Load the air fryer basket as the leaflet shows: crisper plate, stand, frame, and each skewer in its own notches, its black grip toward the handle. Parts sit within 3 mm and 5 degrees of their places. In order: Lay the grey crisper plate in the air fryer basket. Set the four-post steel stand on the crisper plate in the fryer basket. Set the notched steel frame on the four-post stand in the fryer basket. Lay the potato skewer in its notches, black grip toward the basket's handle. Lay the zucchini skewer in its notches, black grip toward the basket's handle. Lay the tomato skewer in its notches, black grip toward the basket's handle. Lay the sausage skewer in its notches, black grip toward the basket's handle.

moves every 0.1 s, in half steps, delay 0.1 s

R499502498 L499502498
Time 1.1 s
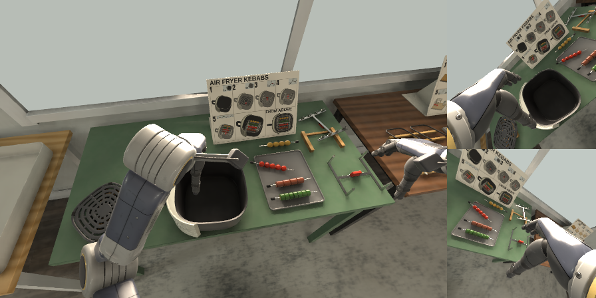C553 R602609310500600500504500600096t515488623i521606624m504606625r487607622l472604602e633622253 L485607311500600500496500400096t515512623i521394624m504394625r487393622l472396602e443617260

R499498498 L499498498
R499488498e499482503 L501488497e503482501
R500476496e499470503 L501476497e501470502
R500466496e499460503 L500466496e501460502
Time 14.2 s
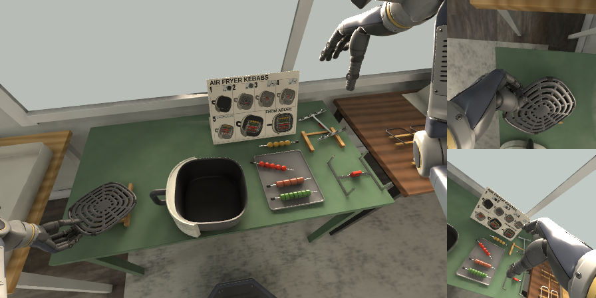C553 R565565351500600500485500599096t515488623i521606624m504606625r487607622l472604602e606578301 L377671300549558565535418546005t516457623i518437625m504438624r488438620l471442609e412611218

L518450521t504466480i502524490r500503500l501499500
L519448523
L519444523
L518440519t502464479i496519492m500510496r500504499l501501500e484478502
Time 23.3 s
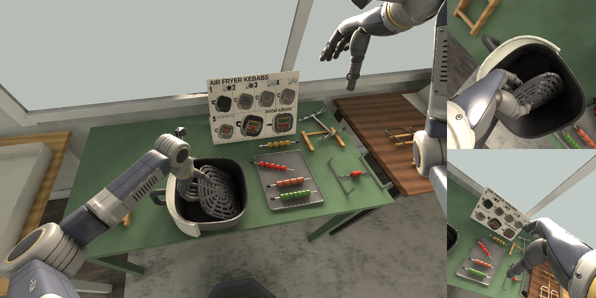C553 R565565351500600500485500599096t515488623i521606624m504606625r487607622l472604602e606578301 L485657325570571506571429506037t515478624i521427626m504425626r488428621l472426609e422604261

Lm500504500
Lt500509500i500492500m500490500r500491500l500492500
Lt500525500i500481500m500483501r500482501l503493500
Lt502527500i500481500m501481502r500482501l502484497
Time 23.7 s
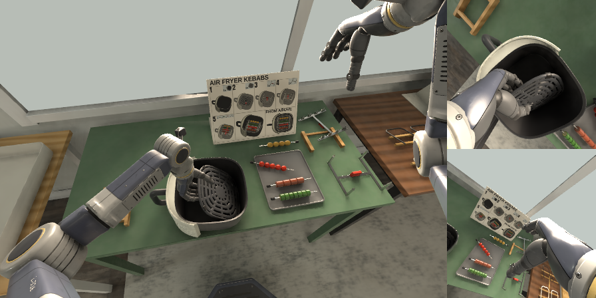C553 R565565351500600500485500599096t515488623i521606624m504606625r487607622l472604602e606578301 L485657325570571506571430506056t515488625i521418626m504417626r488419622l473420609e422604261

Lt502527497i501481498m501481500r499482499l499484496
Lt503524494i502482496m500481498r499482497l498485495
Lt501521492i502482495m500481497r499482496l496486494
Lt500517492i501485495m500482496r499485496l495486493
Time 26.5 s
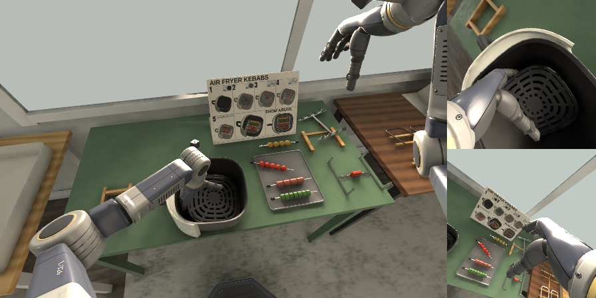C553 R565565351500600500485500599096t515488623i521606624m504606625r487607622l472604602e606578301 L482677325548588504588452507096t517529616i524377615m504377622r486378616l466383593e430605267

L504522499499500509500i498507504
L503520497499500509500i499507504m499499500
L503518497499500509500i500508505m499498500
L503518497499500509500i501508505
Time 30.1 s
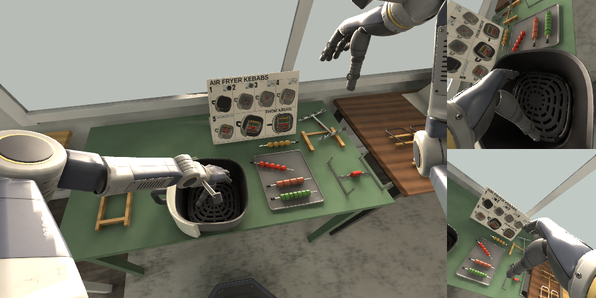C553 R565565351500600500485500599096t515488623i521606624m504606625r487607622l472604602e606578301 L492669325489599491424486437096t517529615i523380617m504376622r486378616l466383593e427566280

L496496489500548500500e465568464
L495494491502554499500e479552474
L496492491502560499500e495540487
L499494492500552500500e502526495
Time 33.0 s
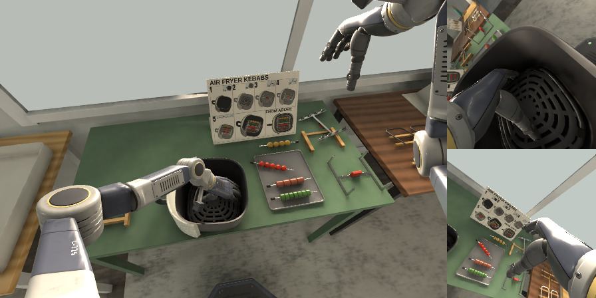C553 R565565351500600500485500599096t515488623i521606624m504606625r487607622l472604602e606578301 L497686322486599499401486495096t517529615i523380617m503378623r486378616l466383593e432594276

L499492498m501502500
L499490498m502499499
L499492498m501497499
L499494498m500497499
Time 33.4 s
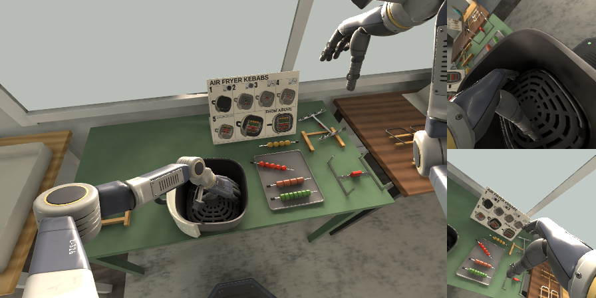C553 R565565351500600500485500599096t515488623i521606624m504606625r487607622l472604602e606578301 L497684322486599499401486495096t517529615i523380617m505379622r486378616l466383593e431593276

hold
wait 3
Ri501500500r500492501l500499501
Ri502500500m501500500r500462496l502480507
Rm502500500r502438471l505448498
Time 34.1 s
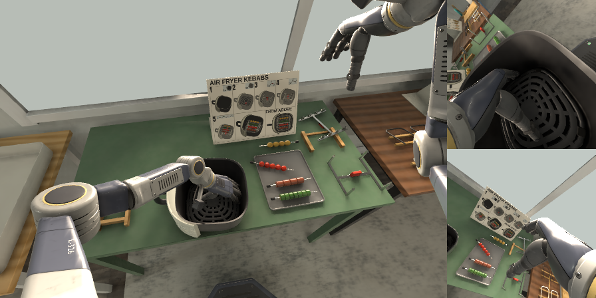C553 R565565351500600500485500599096t515488623i522605624m504606625r487591623l472598605e606578301 L497683322486599499401486495096t517529615i523379617m504377622r486378616l466383593e431593276

Ri502500500r502449450l507439471
Rr503476452l505461452
Rl502488465
Rr500500492l500501484
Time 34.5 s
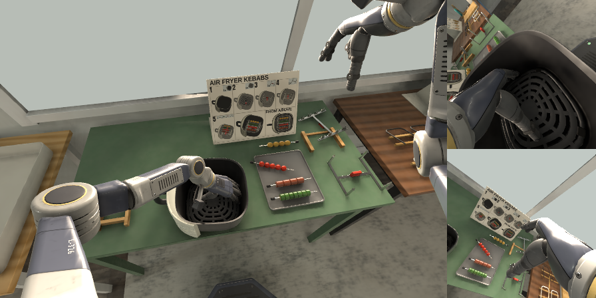C553 R565565351500600500485500599096t515488623i524605624m506606625r490540568l479538565e606578301 L497683322486599499401486495096t517529615i523379617m504377622r486378616l466383593e431593276

Rl501500497
R506510498t500508501i500489501m500492500l500501497 L499490498
R519526499t500512501i500485501m500488500e527504486 L499470498
R539550500t500513501i500487500m500488500e559514465 L501442497e481454507
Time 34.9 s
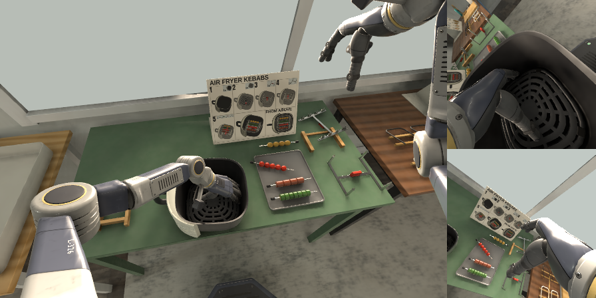C553 R567568351500600500485500599086t515495624i524594626m506599625r490540567l478539560e609580299 L497680322486599499401486495096t517529615i523379617m504377622r486378616l466383593e430591276

R560578501t500512500i500489500m500488500e583526441 L501410497e475434507
R573594500t500513500i500488500m500488500e571546433 L499390498500498500500e471424502
R575598502t500512500i500488500m500488500e544564434 L497384497500496500500e471424496
R574598502t500512500i500488500m500488500e526570437 L475394496500484500500e461426481
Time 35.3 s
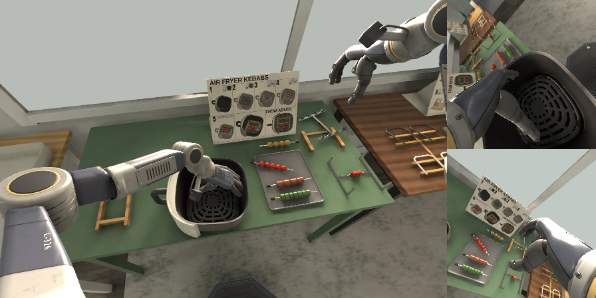C553 R580584352500600500485500599059t515509624i524581625m506585625r490540567l478539560e623591285 L497661322486599500401486494096t517529615i523379617m504377622r486378616l466383593e423575277

R572600503t500510500i500493500m500488500e517566438 L445410495501462497500e445426456
R572598503t500509500i500495500m501493500e511562438 L423432493503446497500e436430438
R571596501t500502500i500496500m501495500 L414456492505440496500e445434433
R574598502t500503500m500497500e489556448 L412472492505436496500
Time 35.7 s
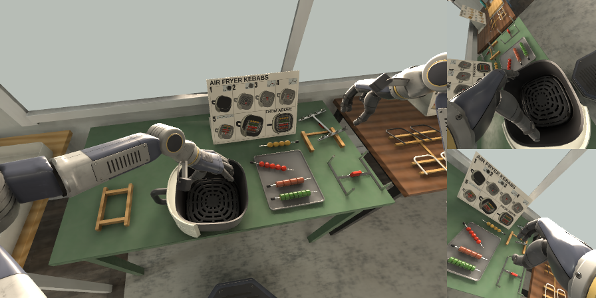C553 R596606353500600500485500599035t515521624i524572625m506572625r490540567l478539560e625606270 L484642322488599498408488464096t517530615i523379617m504377622r486378616l466383593e411560264

R574600502t500503499m500497499r500500499 L412478494503436497500
R574600504t501516496i499493498m499493497r500500497l501500498 L412480494503436497500
R576600504t500503500i500498500m500498500r500500499l501500500 L412480492505436496500e475462434
R574598502t501509498i499495499m500495499r500501498l501500499 L414480492506436498500e471488430
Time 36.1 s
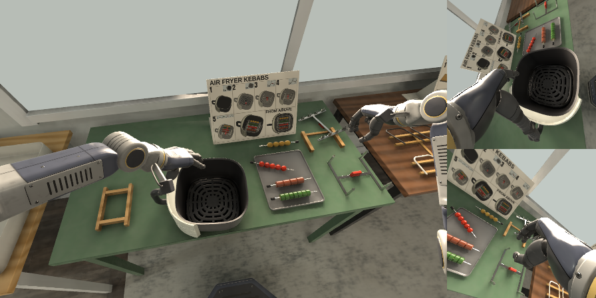C553 R615631354500600499485501599019t516531623i523565625m506566624r490540565l479539559e622616260 L462636321493600496441493420096t517530615i523379617m504377622r486378616l466383593e403548250

R574596502t499493502i500504501m500503502r500500501l500500501 L414478492506436498500e471510428
R574596502502500499500 L412478492505436496500e477514434
R572598505m500504501 L410480493505434496500
R570598504 L414480494503436497500
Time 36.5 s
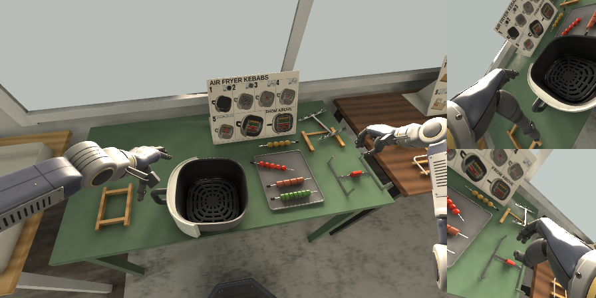C553 R632653355500600500485500599028t515525624i523569625m506569625r490540566l479539559e620619256 L442631320497600498486498401096t517530615i523379617m504377622r486378616l466383593e398550235

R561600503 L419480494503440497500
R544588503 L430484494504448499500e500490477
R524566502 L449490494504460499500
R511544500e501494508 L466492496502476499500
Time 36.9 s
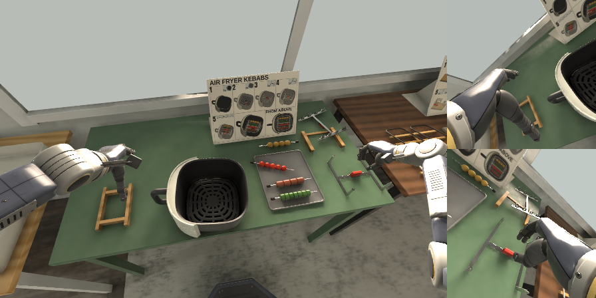C553 R641671355499600499485500599030t514524624i523569625m506569625r490540566l479539560e619619259 L428627319500600500523500403096t517530615i523379617m504377622r486378616l466383593e397550228

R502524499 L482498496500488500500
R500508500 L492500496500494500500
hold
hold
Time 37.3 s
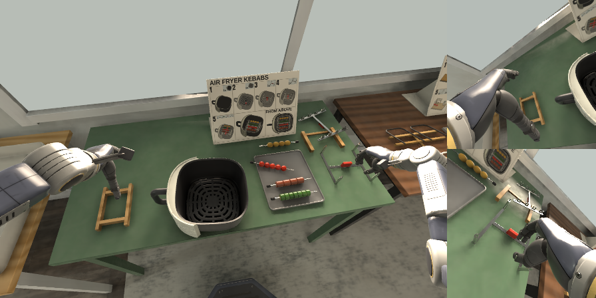C553 R642675355500600500485500599030t514524624i523569625m506569625r490540566l479539560e619618259 L424626319500600500532500405096t517530615i523379617m504377622r486378616l466383593e397550228

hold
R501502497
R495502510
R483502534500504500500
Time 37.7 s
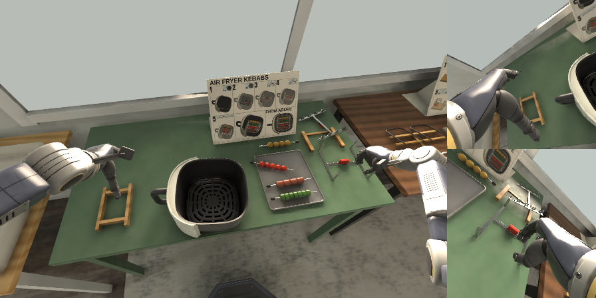C553 R642675356500600500485500599030t514524624i523569625m506569625r490540566l479539560e619618260 L425626319500600500531500405096t517530615i523379617m504377622r486378616l466383593e397550228

R475502554500508500500
R472504562500508500500
R477502551502506499500
R485500529501504497500
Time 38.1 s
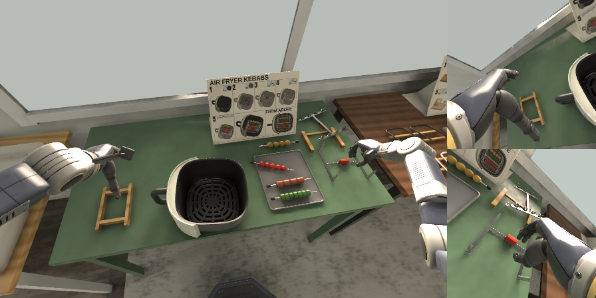C553 R636676369500600500490500599030t514524624i523569625m506569625r490540566l479539560e617614271 L424626319500600500531500405096t517530615i523378617m504377622r486378616l466383593e397550228

R495500510
hold
L501502497
hold
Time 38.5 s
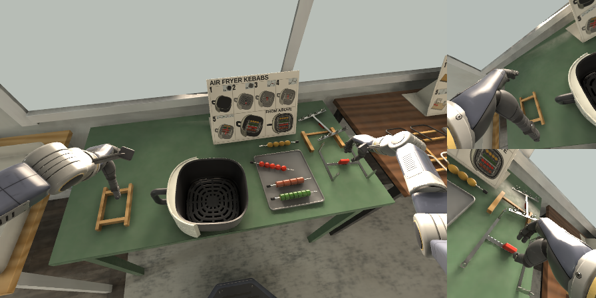C553 R636676370501600500491500600030t514524624i523569625m506569625r490540566l479539560e616613272 L425626319500600500531500405096t517530615i523378616m504377622r486378616l466383593e397550228

hold
hold
R499502498
hold
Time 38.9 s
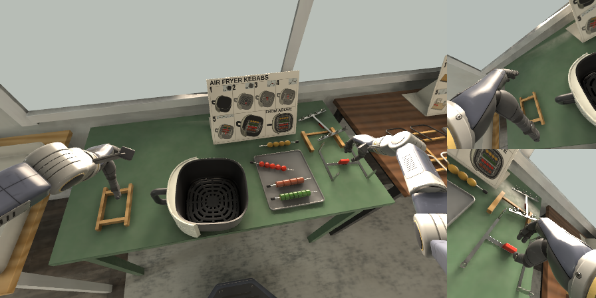C553 R636676370501600500491500600030t514524624i523569625m506569625r490540566l479539560e616613272 L425626319500600500531500405096t517530615i523378616m504377622r486378616l466383593e397550228

hold
R499512498501502502500
R498524501
R497534503
R498540505
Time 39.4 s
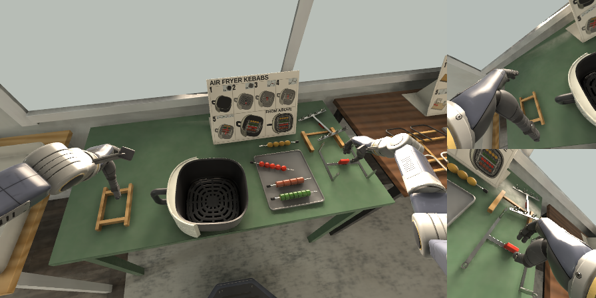C553 R636679371500600500492500600030t514524624i523569625m506569625r490540566l479539560e615613274 L425626319500600500531500405096t517530615i523378616m504377622r486378616l466383593e397550228

R499542503500502500500
R498536501
R499526498
R501518497
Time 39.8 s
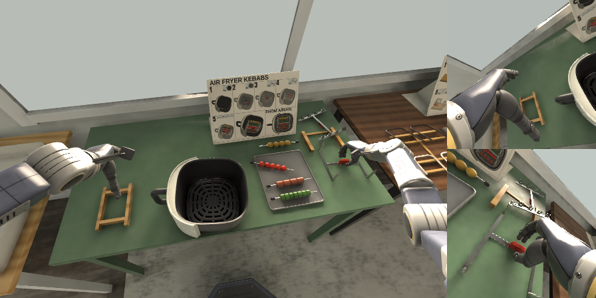C553 R635688371499600500492500600030t514524624i523569625m506569625r490540566l479539560e612612278 L425626319500600500531500405096t517530615i523378616m504377622r486378616l466383593e397550228

R502512499
R502506499
hold
hold
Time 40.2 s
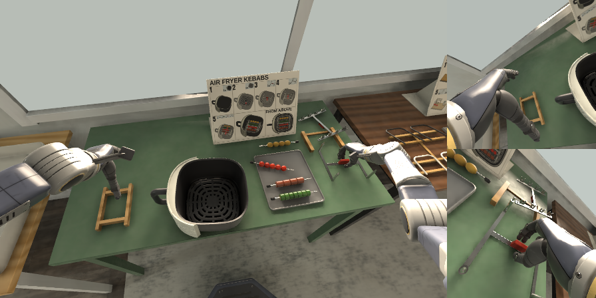C553 R635689371500600500492500600030t514524624i523569625m506569625r490540566l479539560e611611280 L425626319500600500531500405096t517530615i523378616m504377622r486378616l466383593e397550228

R499502498t501506500i500495500m500495500
hold
Rt500506500i500494500m500495500
Rt500505500i500494500m500495500
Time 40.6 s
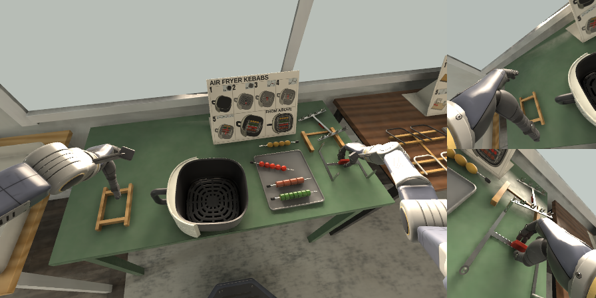C553 R635689371500600500492500600019t515530625i523564626m506564625r490540566l479539560e611611279 L425626319500600500531500405096t517530615i523378616m504377622r486378616l466383593e397550228

Rt500504500i500494500m500495500
Rt500505500i500494500m500495500
Rt500505500i500494500m500495500
Rt500500499i500497500m500495500
